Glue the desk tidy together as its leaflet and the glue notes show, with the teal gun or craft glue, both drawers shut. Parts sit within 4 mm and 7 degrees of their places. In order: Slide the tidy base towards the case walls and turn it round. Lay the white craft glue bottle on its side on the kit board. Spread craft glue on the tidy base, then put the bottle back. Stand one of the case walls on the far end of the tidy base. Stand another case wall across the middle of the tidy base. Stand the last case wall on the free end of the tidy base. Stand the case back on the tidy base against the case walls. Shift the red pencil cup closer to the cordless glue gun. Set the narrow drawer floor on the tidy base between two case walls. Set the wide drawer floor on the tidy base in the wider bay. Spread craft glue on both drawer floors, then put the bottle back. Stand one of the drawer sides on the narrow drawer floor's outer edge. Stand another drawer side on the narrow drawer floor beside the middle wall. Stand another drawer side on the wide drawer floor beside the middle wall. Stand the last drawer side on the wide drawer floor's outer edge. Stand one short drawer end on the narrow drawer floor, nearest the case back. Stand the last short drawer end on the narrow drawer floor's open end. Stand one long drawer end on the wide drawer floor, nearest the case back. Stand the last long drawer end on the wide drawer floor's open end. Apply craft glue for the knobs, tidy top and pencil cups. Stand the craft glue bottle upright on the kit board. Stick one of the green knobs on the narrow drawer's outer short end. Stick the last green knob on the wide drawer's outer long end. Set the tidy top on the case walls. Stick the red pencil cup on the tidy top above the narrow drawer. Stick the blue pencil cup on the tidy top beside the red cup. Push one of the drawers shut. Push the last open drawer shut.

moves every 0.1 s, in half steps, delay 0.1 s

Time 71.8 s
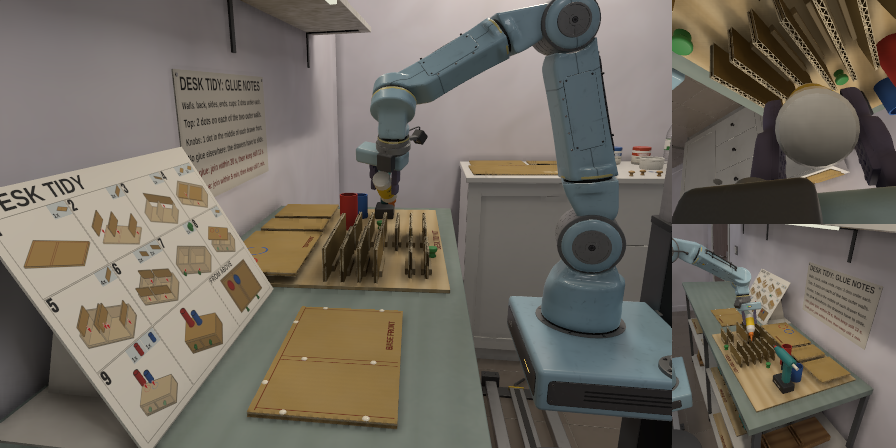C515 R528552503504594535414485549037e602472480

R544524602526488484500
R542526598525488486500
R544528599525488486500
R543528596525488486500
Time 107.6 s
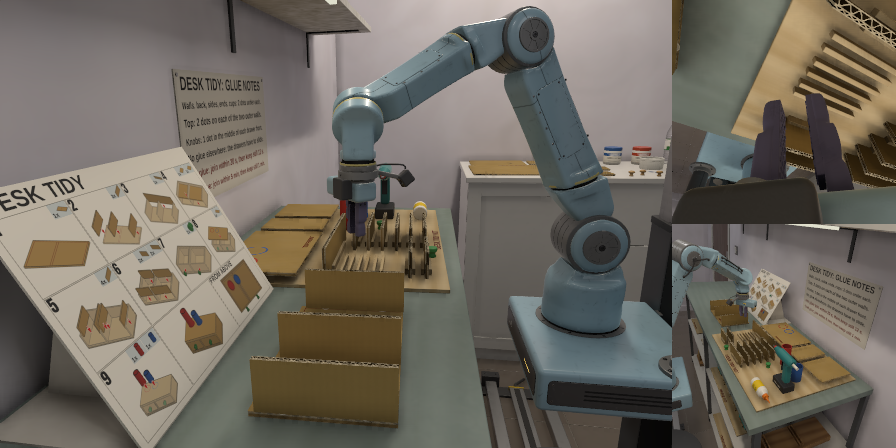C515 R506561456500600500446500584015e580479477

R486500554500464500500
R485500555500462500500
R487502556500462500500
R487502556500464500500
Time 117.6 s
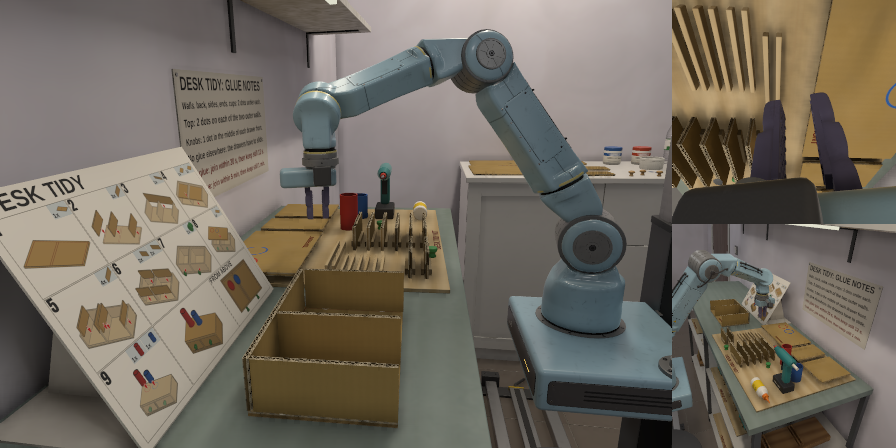C515 R490558477500600499401500490018e568486490

R515498602500492500500
R515498602500492500500
R514496604500490500500
R512496603500490500500e515506546
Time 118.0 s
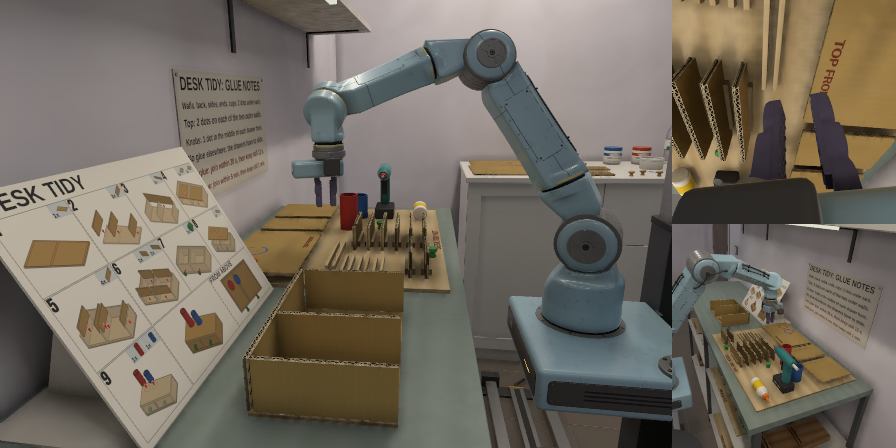C515 R494557500500600499402500483018e573485499

R514498604500490500500
R516498605500490500500
R516498605500490500500
R514498604501490498500
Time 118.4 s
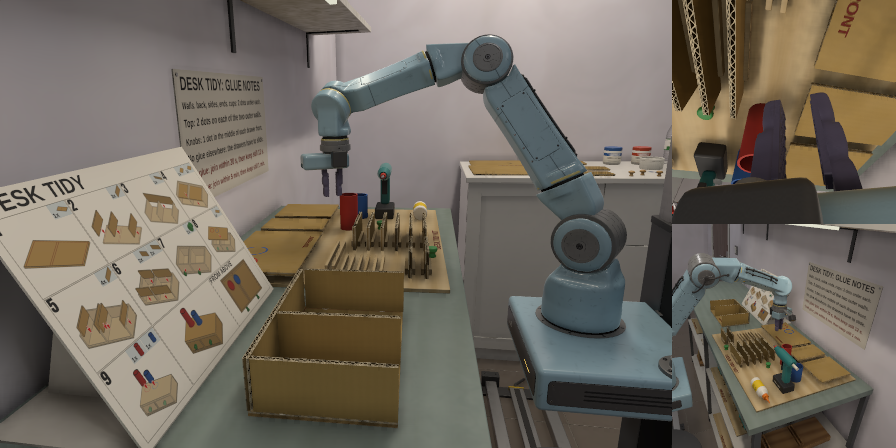C515 R497557523500600499403500475018e576487508

R512500599503492499500
R512500587502492501500
R509498565500494500500
R506500546500496500500
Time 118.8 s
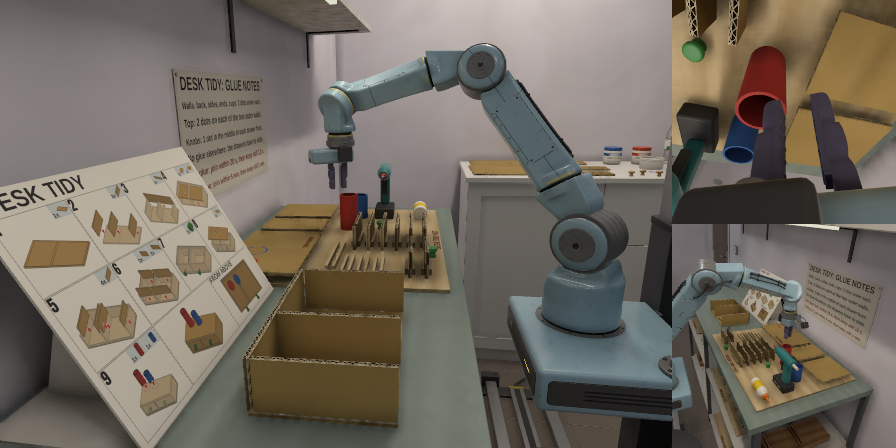C515 R501557544500600499405500469018e577490517

R504500522
hold
hold
hold
R500516500
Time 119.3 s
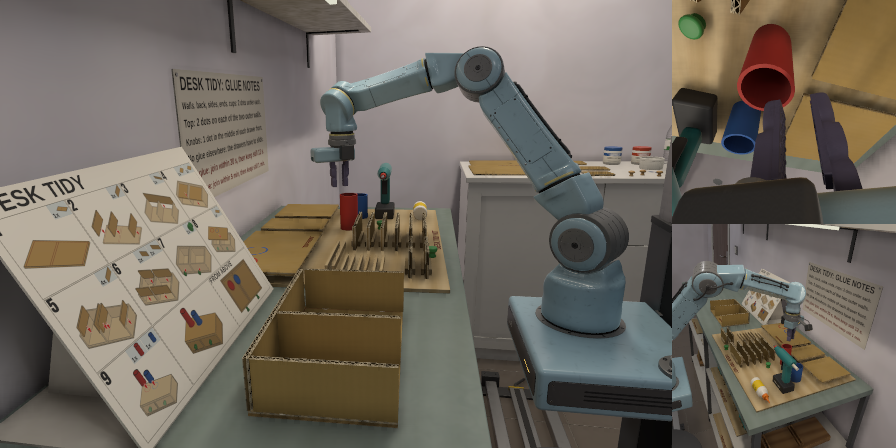C515 R501557548500600499405500468018e577491519

R501532498
R501542498
R500542500
R494536499
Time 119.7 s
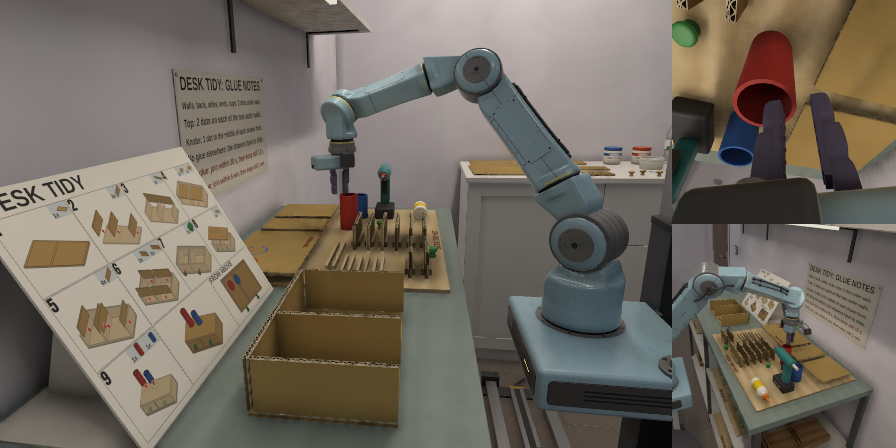C515 R501562548500600500405500468018e577492520

R491524495
R493512496
hold
hold
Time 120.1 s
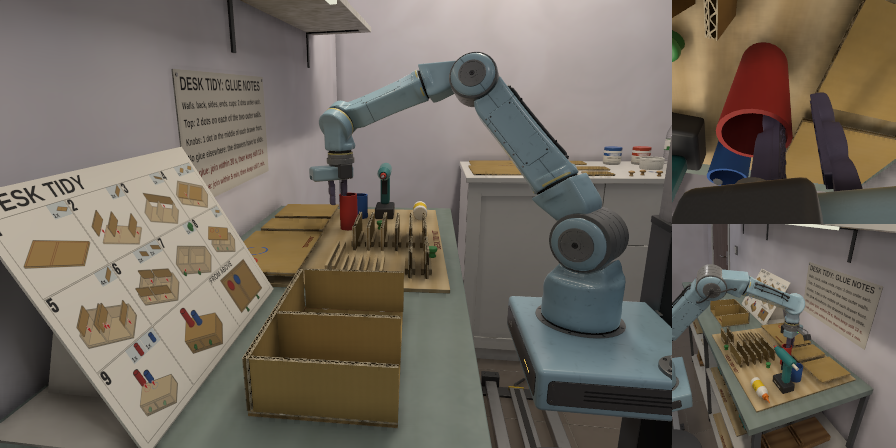C515 R500568547500600500405500468018e575494521

R501500498500500500482
hold
hold
hold
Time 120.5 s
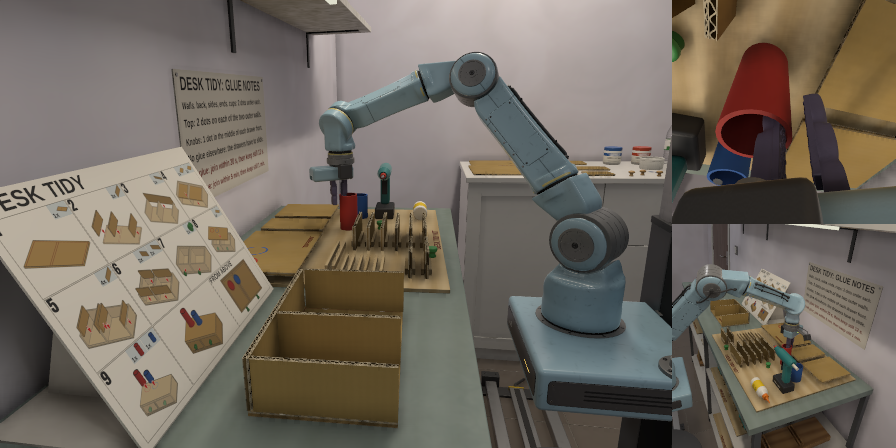C515 R500568547500600500405500468008e575494521

hold
hold
hold
hold
R504482502
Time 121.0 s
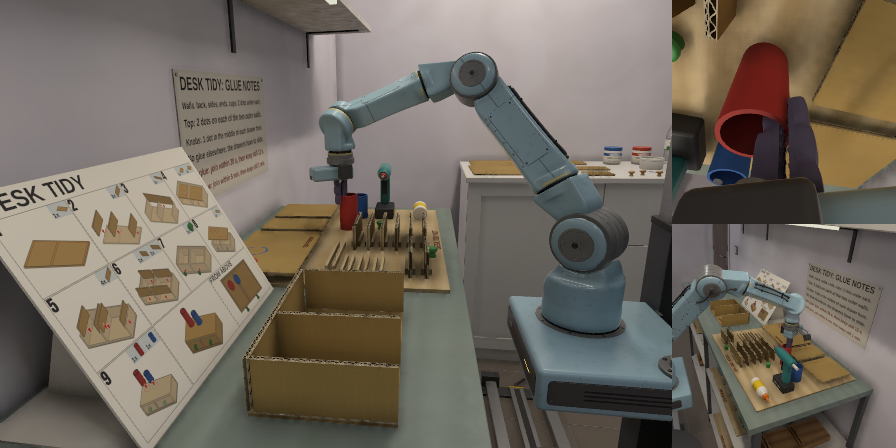C515 R500568547500600500405500468003e575494521

R508466502
R522472505
R535492507
R536508509
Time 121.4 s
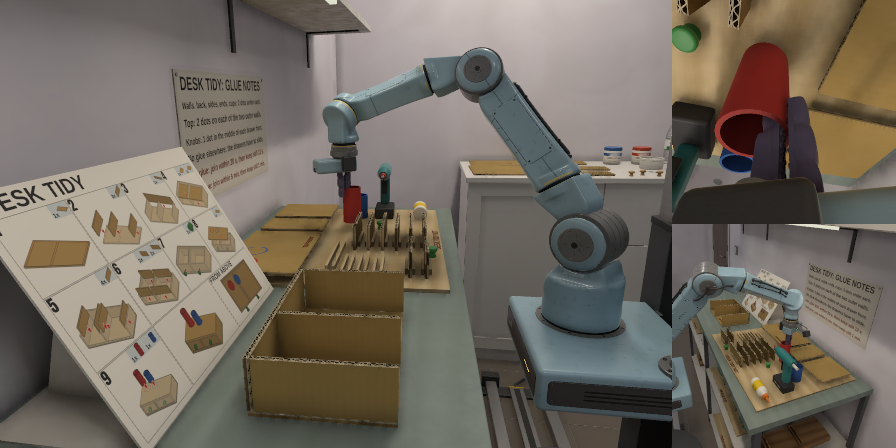C515 R503563548500600500405500468003e577492520

R526518507
R514522503
R504520500
R500512500
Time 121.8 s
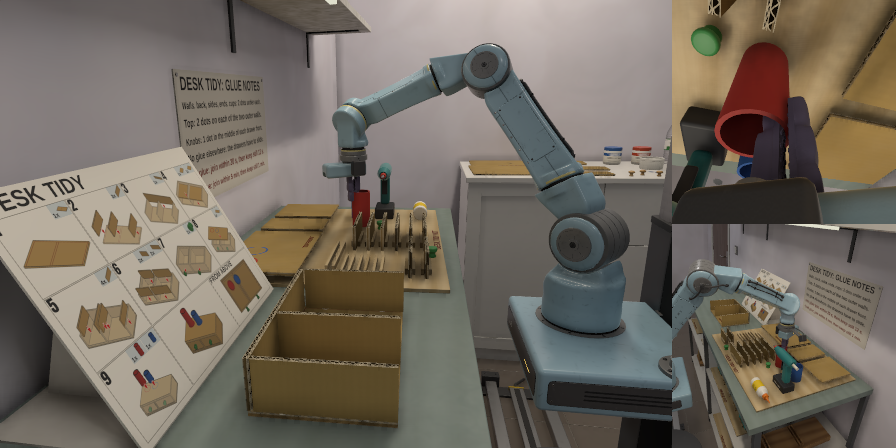C515 R508567549500600499405500468003e581490520

hold
hold
R500500500500500500510
R500500500500500500509
hold
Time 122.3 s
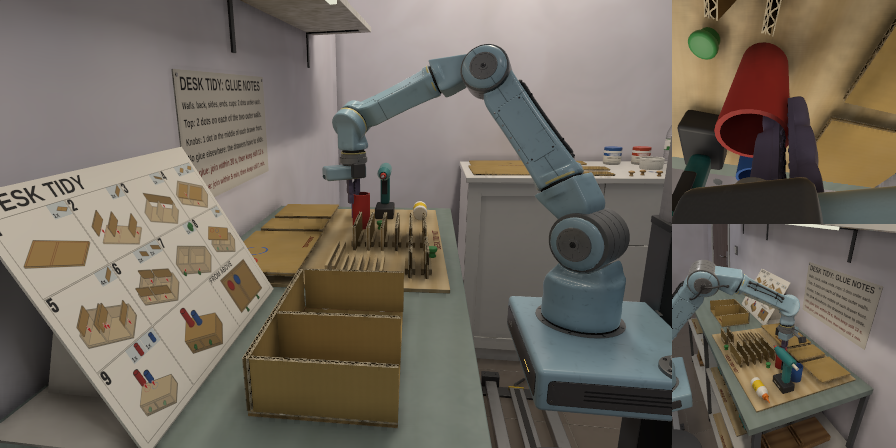C515 R508568549500600499405500468004e581490521

hold
R502500501
R505500503
R505500503
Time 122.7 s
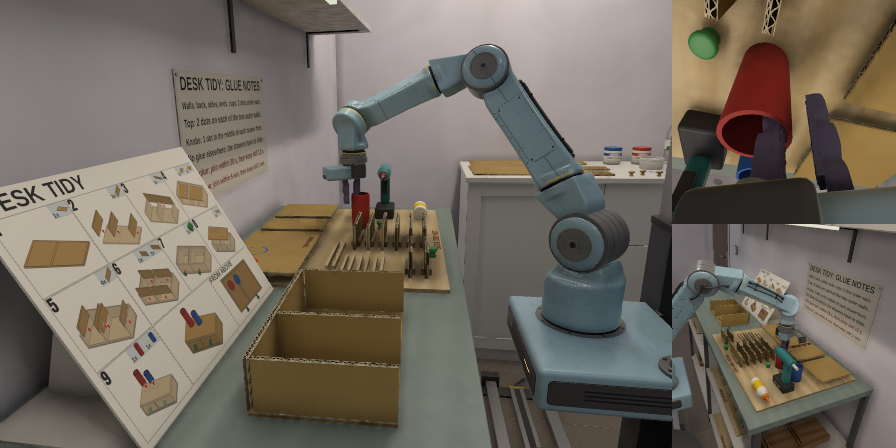C515 R508568549500600499405500468015e581490521

R504500502
hold
hold
R500480500
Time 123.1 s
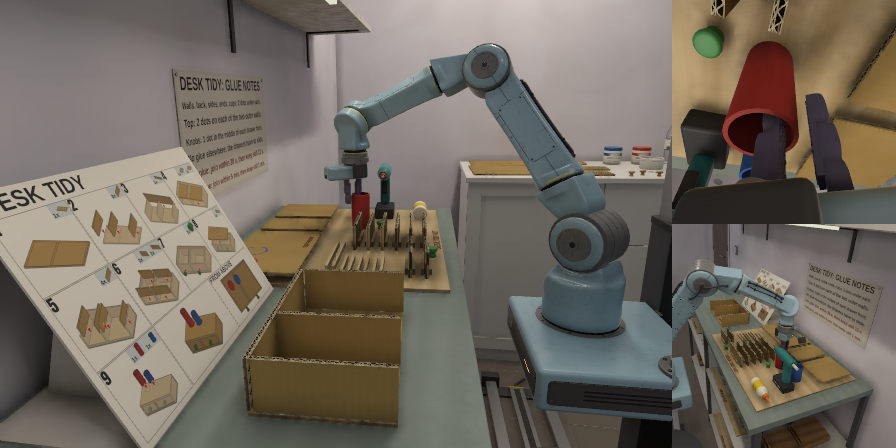C515 R509568549500600499405500468015e582490521

R500460500
R496454498499502502500
R491462495498506504540
R483476494499512506540
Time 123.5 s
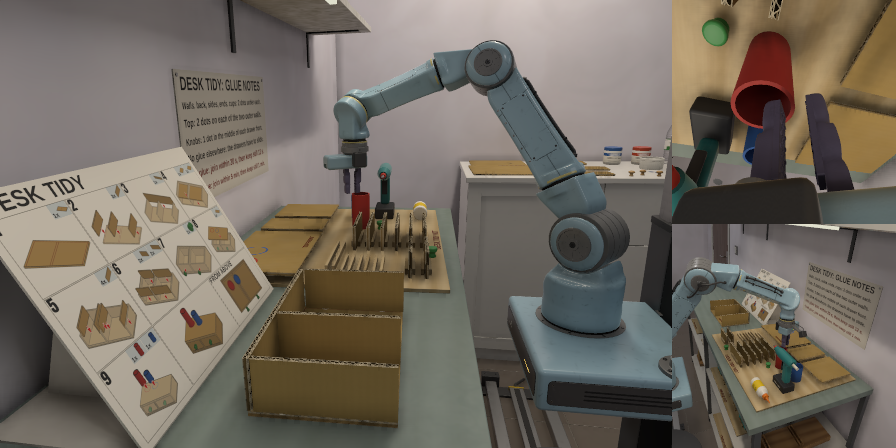C515 R509560549499600499405499469015e583489519

R475492492501520512540
R467506490498526517537
R463514485497530519500
R460524486499532520500
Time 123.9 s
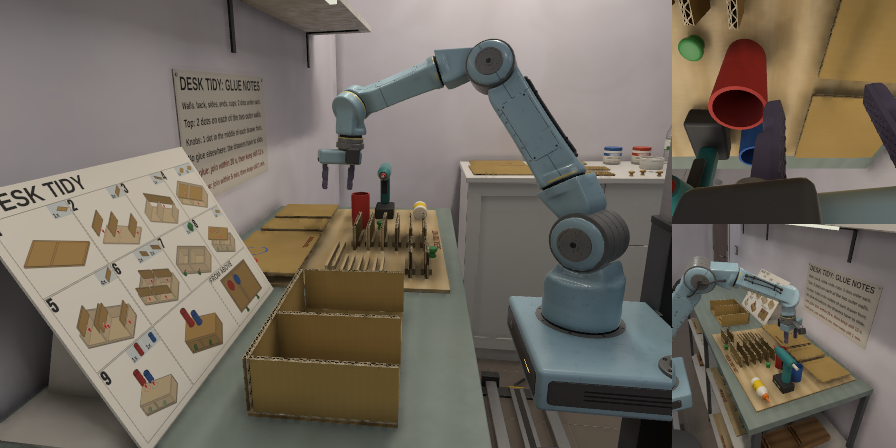C515 R503559547489599499402489485059e583488518

R460530486499532520500
R463536488497530519500
R468542488498526517500
R477542493500520513500
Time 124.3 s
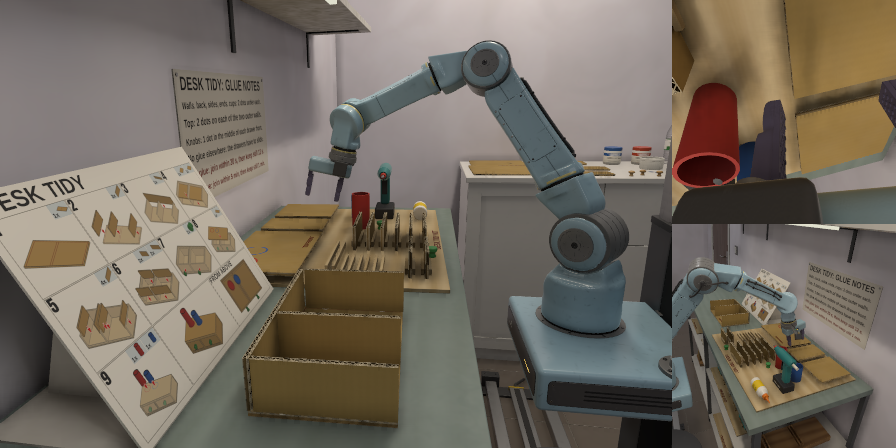C515 R494566544476597502403476508062e580489517

R487536495500512509500
R495522497
hold
hold
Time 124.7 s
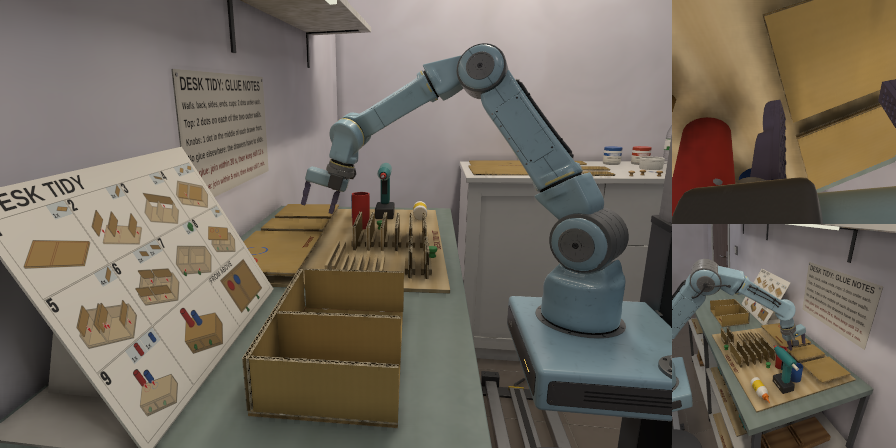C515 R492573543471596504406471516062e578490517

hold
R497518501
R495538502
R495548502
R496546500
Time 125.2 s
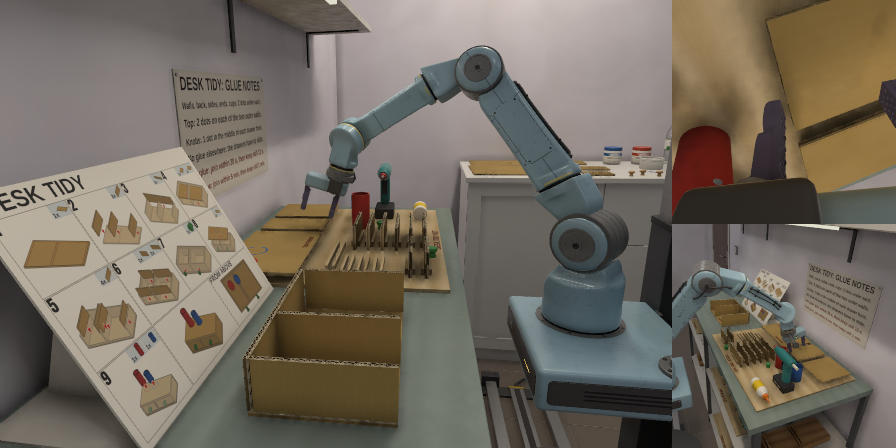C515 R491577543471596504406471515062e576491518

R491532500
R487516500
R488506501
hold
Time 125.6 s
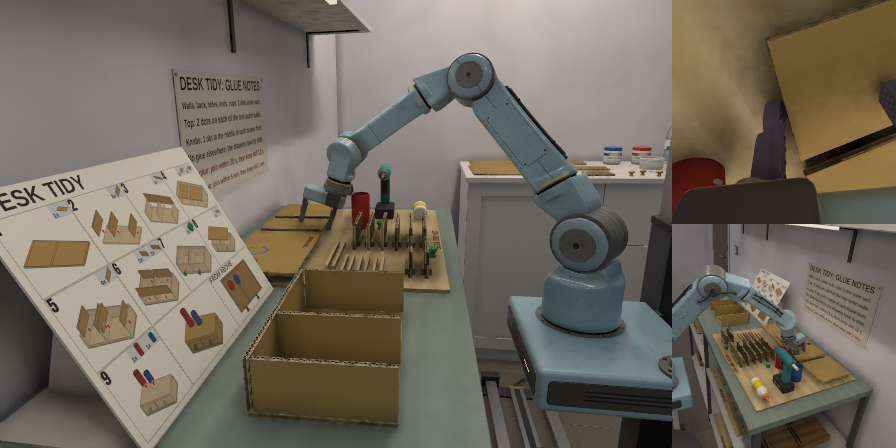C515 R489584543471596504406471515062e573495520

hold
R500498500500500500460
R500498500500500500460
R500500500500500500460
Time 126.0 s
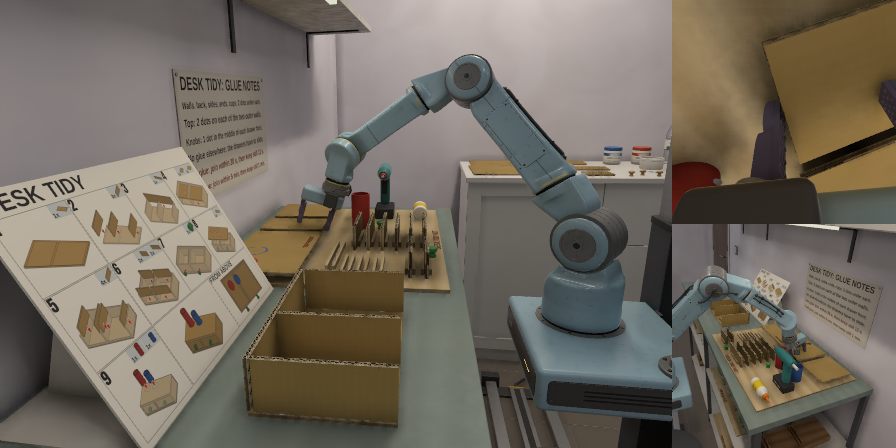C515 R489584543471596504406471515059e572495520

R500500500500500500460
R502502501501502498490
R502506501499502497490
R503508499498500495490
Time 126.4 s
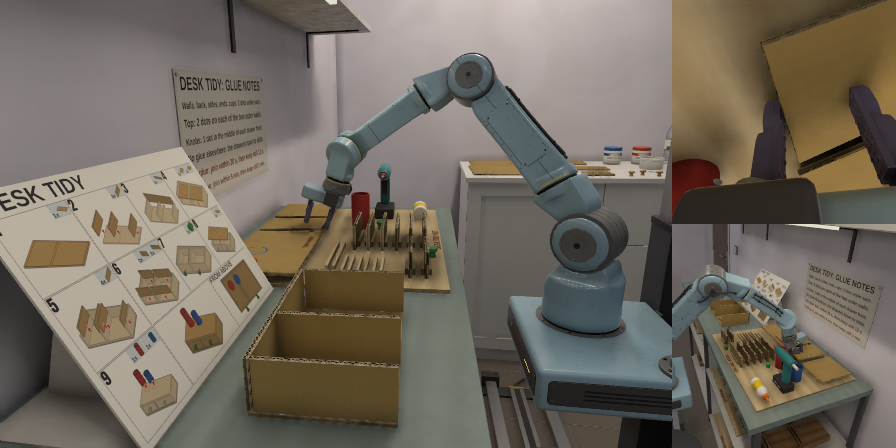C515 R488583543469595505406469516042e573494520

R503510499498500495490
R503510499498500495490
R503508499499500493490
hold
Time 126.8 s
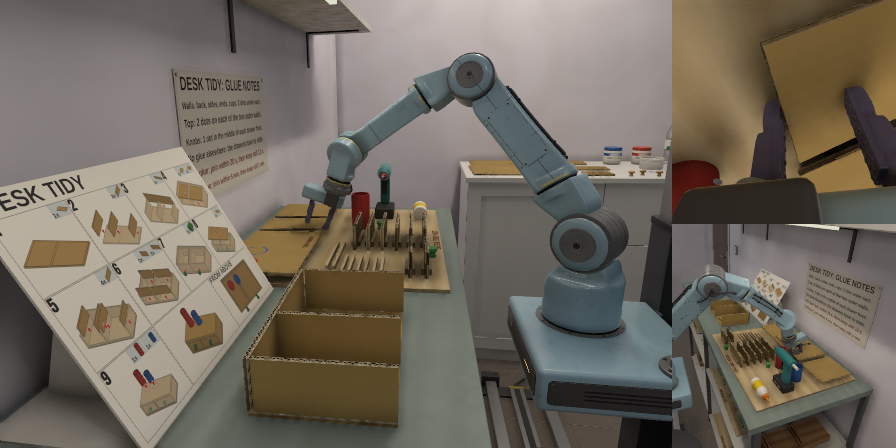C515 R488583544468595505407468515040e573494520

hold
hold
R503504499498500495500
R503500499499500497500
R502496501499500497500
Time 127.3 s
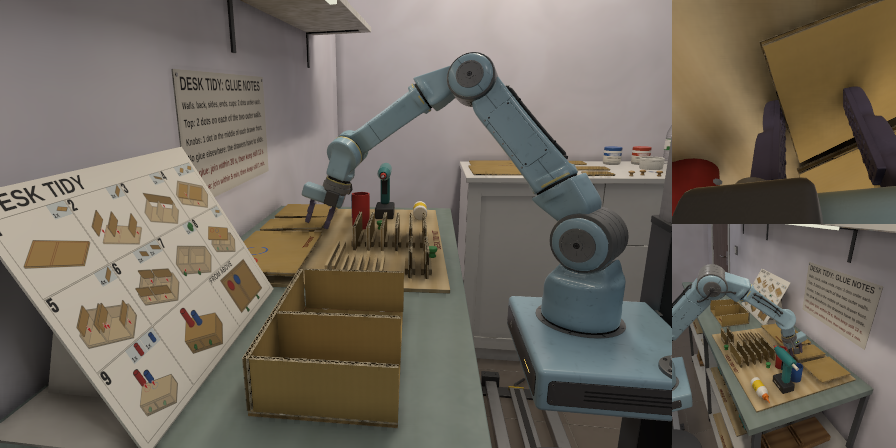C515 R488582544468595505407468515038e573494520

R500494500500500500490
R500488500499500502490
R499484497501500503490
R498482499500500504490
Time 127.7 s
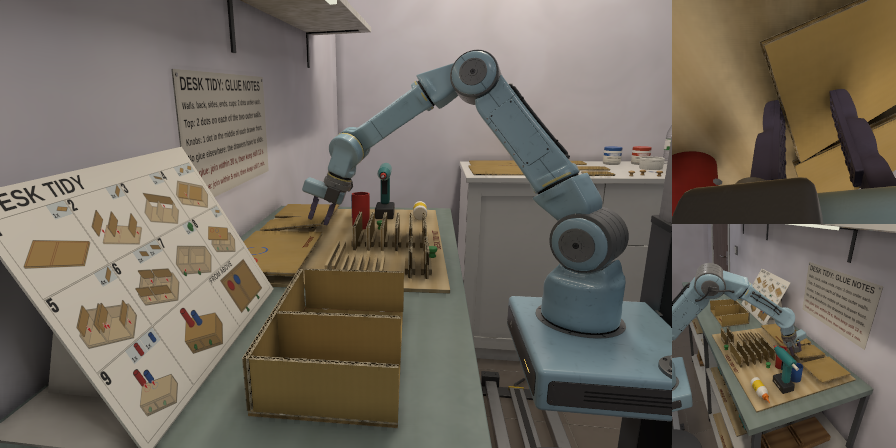C515 R488579544465594505408465515029e575493520

R496480500501500507490
R494476504501500507490
R491472500500500509490
R487468500502500510490
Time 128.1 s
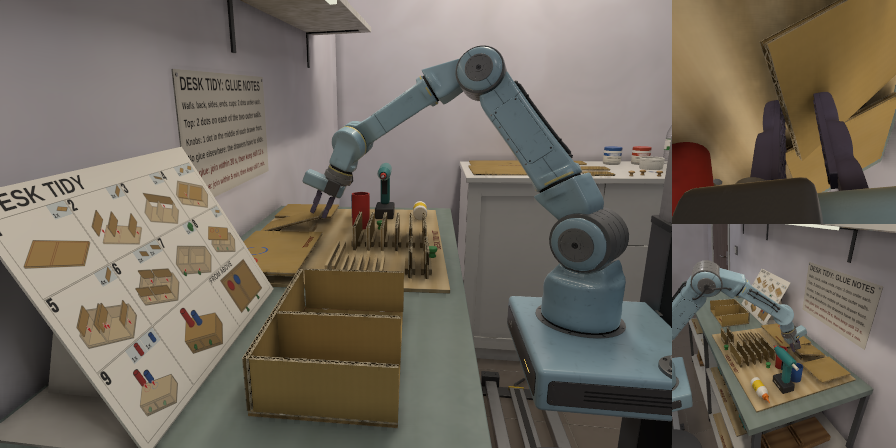C515 R487574544459591506410459515019e578491519

R485464503503500511491
R480462503503500513492
R478462504501500512486
R473464504501500512500
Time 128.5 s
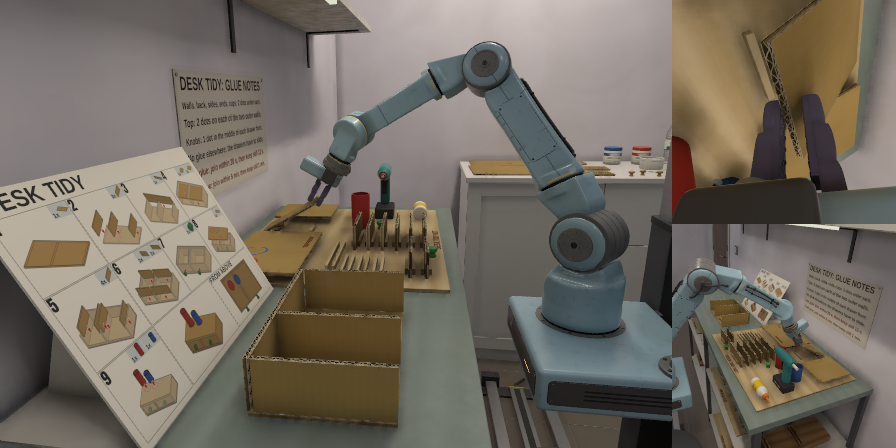C515 R483566545450587507415450514012e580489518

R473466504503500513500
R471468503503500513500
R470466505501500512500
R483464502501500507500
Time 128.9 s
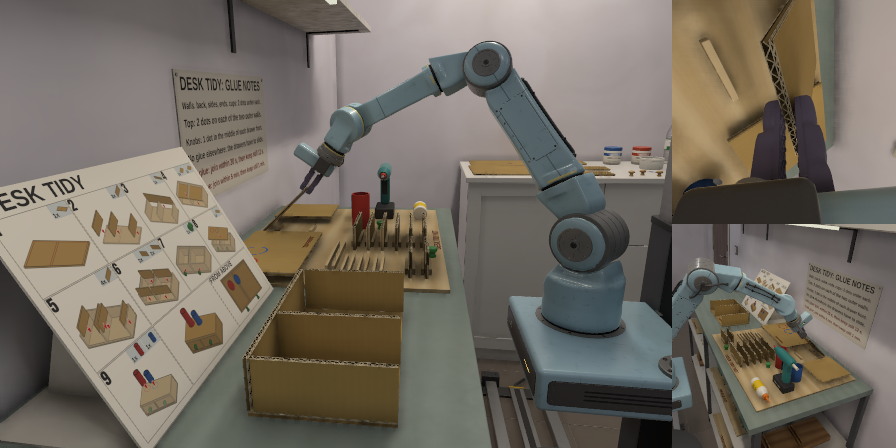C515 R477558545442581509420442513007e581489518

R496460500
R502454487
R505452473502500501500
R511458447504498502500
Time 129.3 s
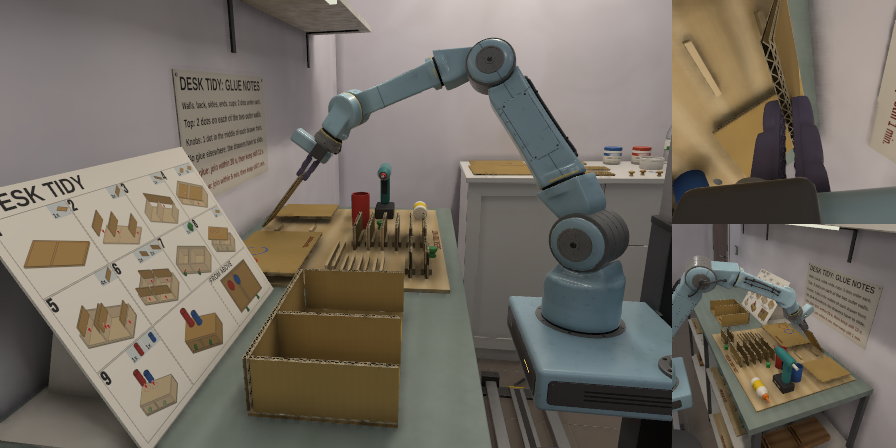C515 R476549544440580509421440513006e582488516

R519468424504496505500
R523476406504494505500
R524480400507494504500
R524486400507496504500
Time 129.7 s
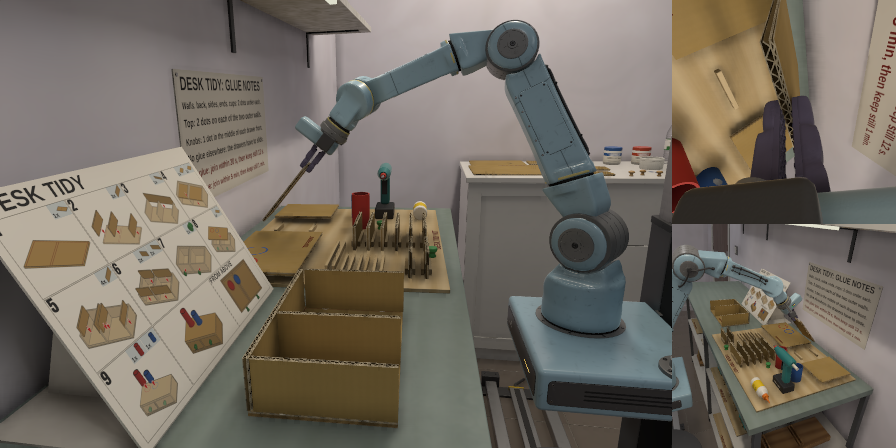C515 R480542527438578510423437508006e588481506

R524488397506496505500
R525490398504494505500
R524492396505494503500
R524492397507496504500
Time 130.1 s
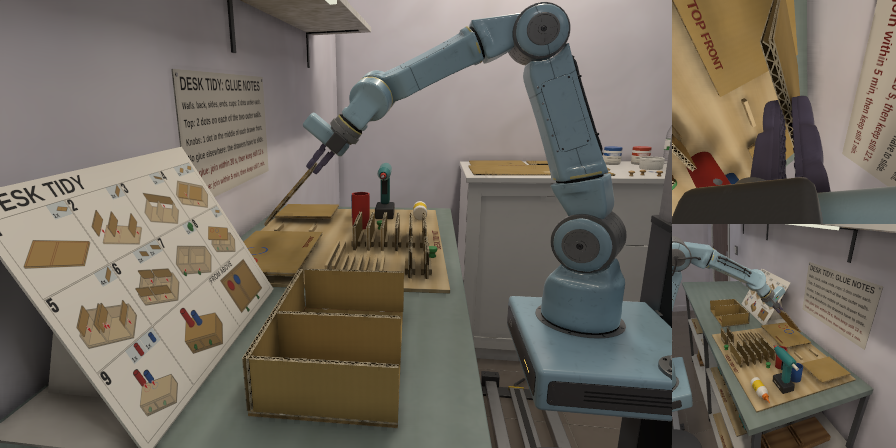C515 R485540504435575511425434502006e595475491

R524494397506496505500
R526496397506494505500
R525496398506494505500
R523498399505494503500
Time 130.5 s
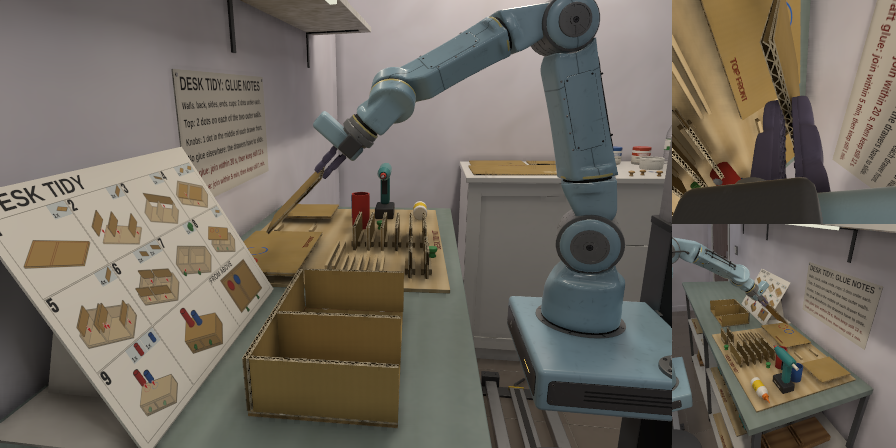C515 R490538481432572512427432496006e601472480

R524498397505496503500
R524498396506496505500
R527498395506494505500
R524500400506494505500
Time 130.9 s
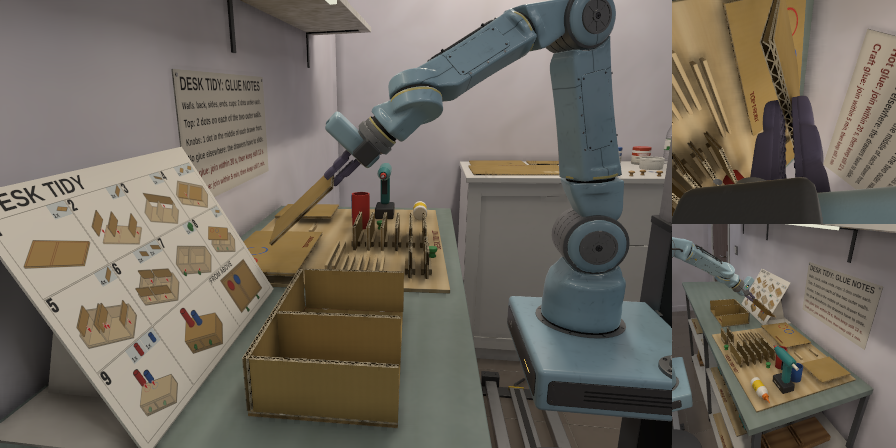C515 R495538458429569513430430490006e605471474

R524500397506494505500
R524500397506496505500
R524500397505496503500
R524502396507494504500
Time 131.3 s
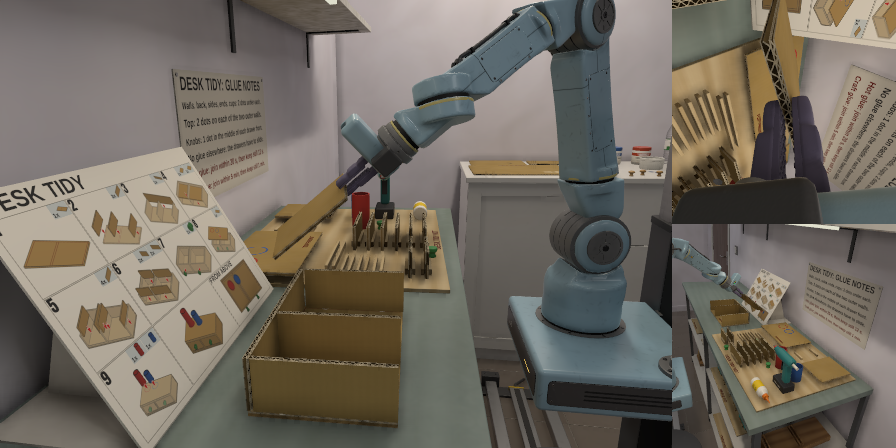C515 R501538436426566513433428484006e603472470

R524502397506494505500
R524502397506494505500
R524502396506496505500
R524502396506496505500
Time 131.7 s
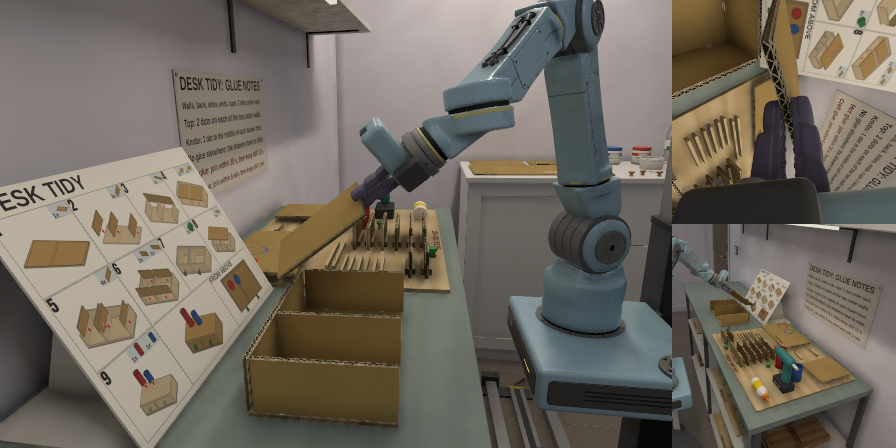C515 R506538413423563514436427477006e596474464

R525502398506494505500
R524504397506494505500
R524504397506494505500
R523504404505494503500
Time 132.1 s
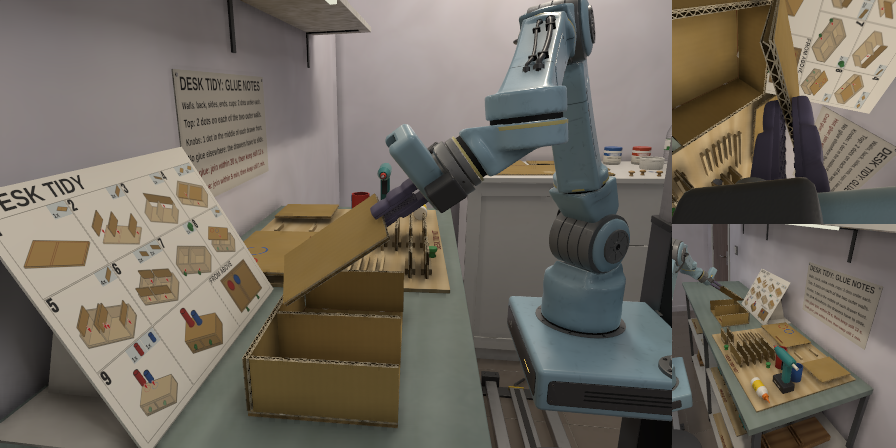C515 R512539387420558514440425471006e586480450

R522504414505496503500
R516502434504496505500
R509502455
R504500479
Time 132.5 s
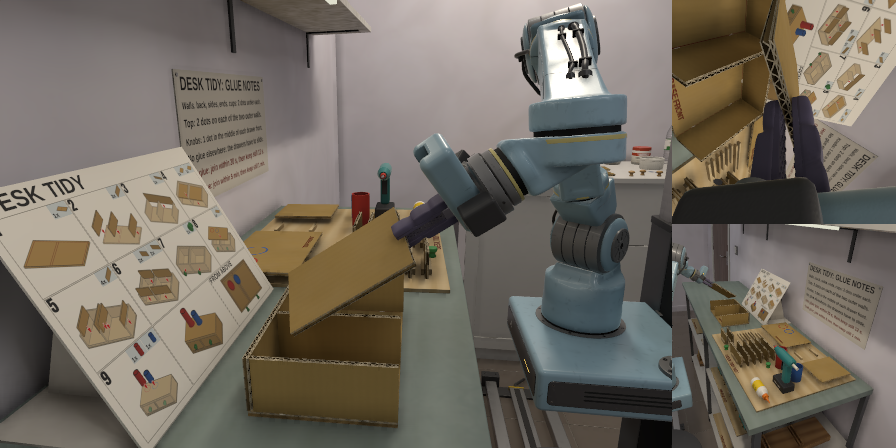C515 R515540373418556513443425466006e584484441

hold
hold
hold
R504518500
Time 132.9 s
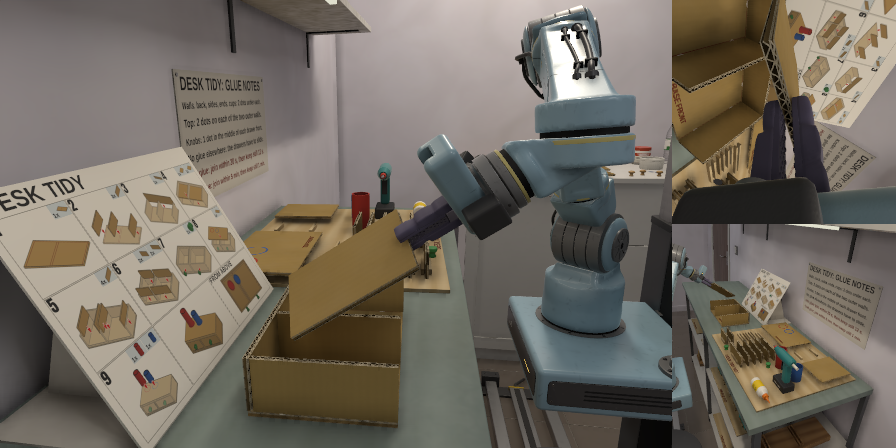C515 R515540372418556513443425467006e583485439

R506536501501498498500
R502548501
R499550502499500497500
R497548501497502496500e477514493
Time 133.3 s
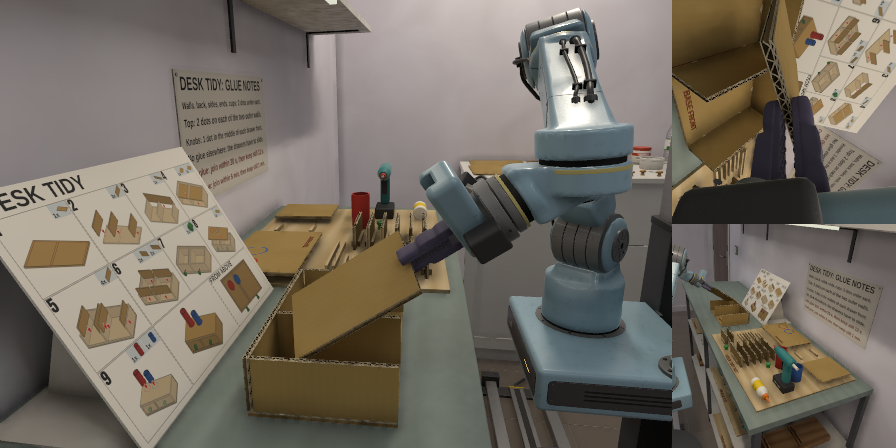C515 R516548372419557513443426466006e582486438

R497544501495504497500
R497532501490506497500
R500518500487508500500
R500510500486510502500
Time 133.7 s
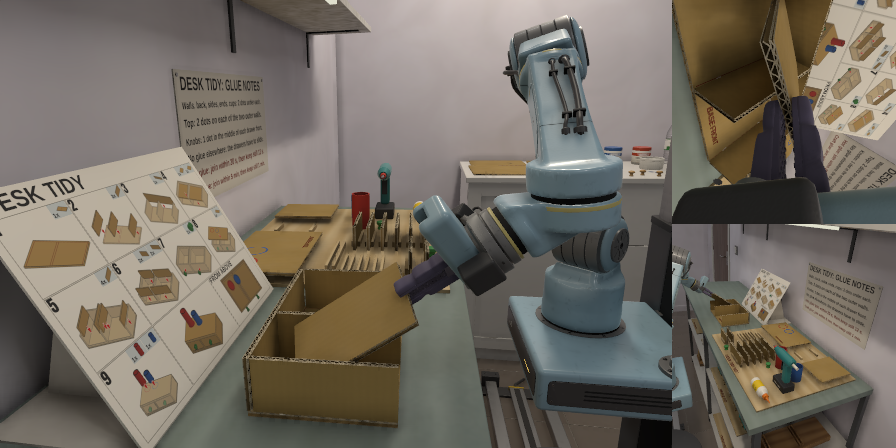C515 R516556372420559512440425472006e578489436

R500510500486510502500
R500510500487510503500
R500510500486510502500
R501510498486510502500
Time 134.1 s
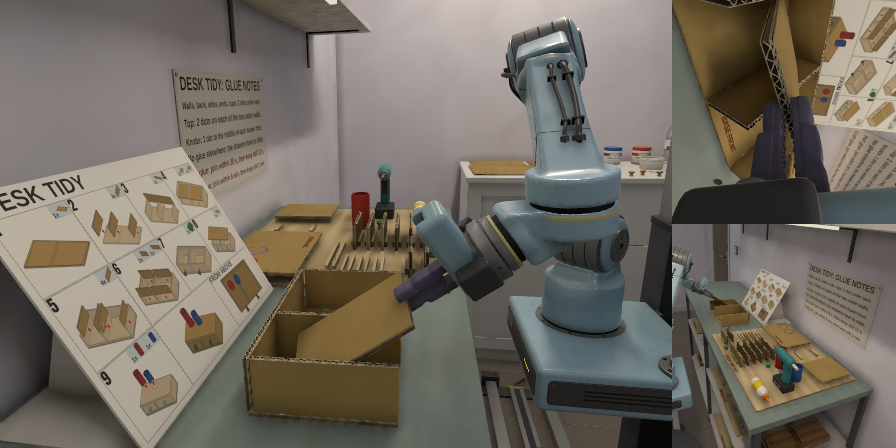C515 R516558372420559512440422485006e577489436

R500510500486510502500
R500510500487510503500
R499510502486510502500
R500508500486510502500
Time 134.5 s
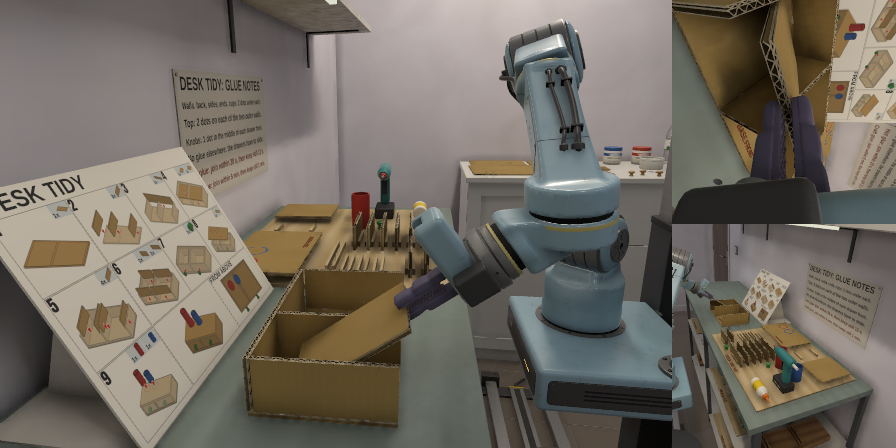C515 R516560372420559512440420498006e576490435

R500508500487510503500
R500514500492506503500
R500516500
R500510500498502499500
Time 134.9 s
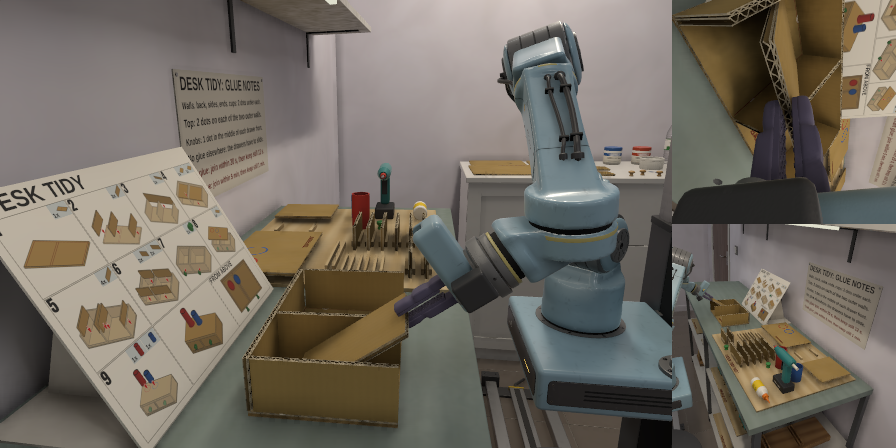C515 R516563372420559512442419508006e575491435

R500502500498502499529
R500500500
hold
hold
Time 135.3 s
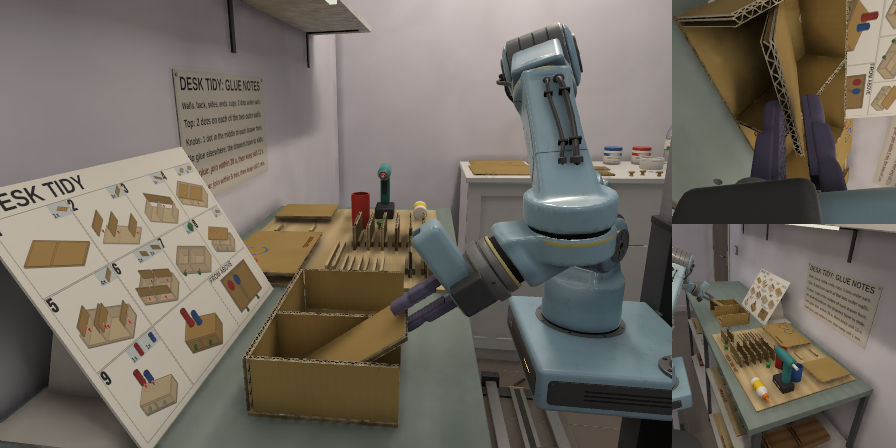C515 R516564372420559512441420509018e575491434

hold
hold
R503502499
R510514498500500496500
R517530498499500488500
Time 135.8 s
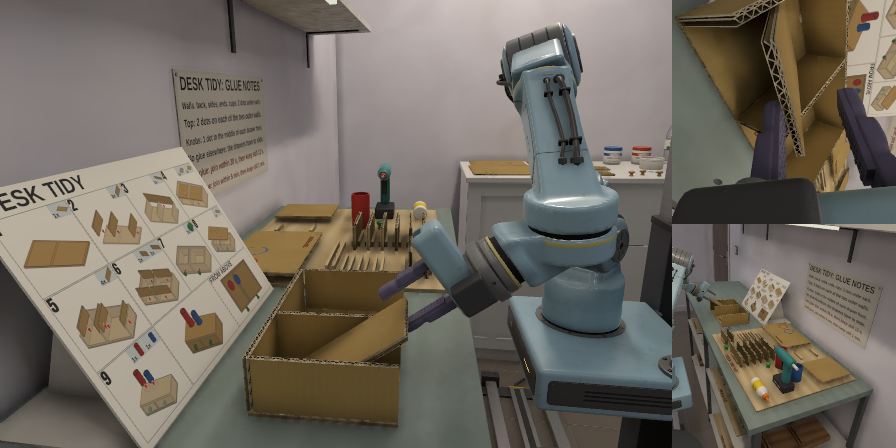C515 R516564372420559512441420509035e575491434

R521540498498500483500
R521544498498500483500
R519546498498500483500
R514550498498500481500e471518503
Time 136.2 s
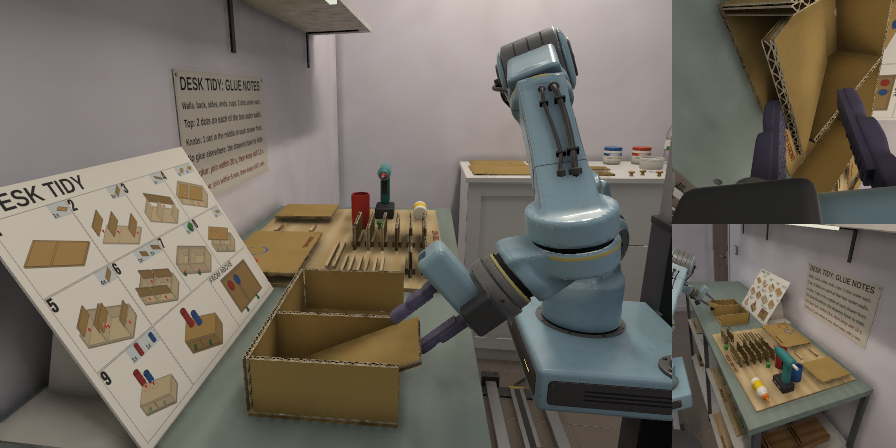C515 R521573371428569511432427510035e571494433

R512544499498500483500
R507538499497500485500
R505530498497500487500
R503524499500500491500
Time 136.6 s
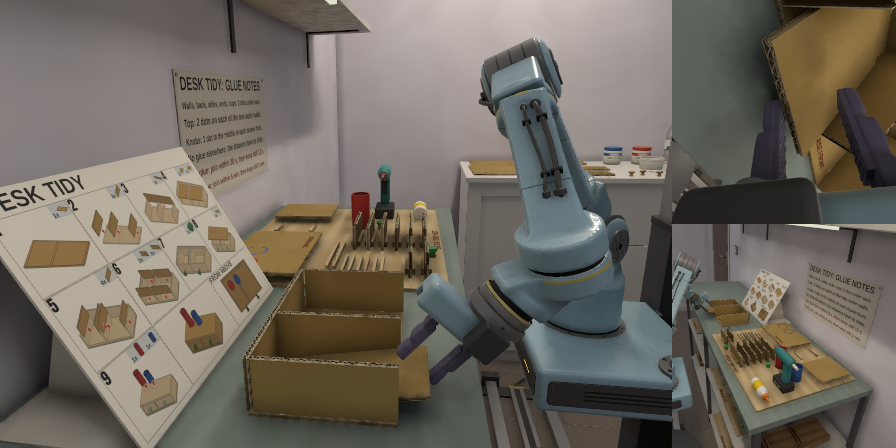C515 R523581371436576510424436512035e567497434

R510516498500500496500
R516508499499500497500
R517502498
R515500497
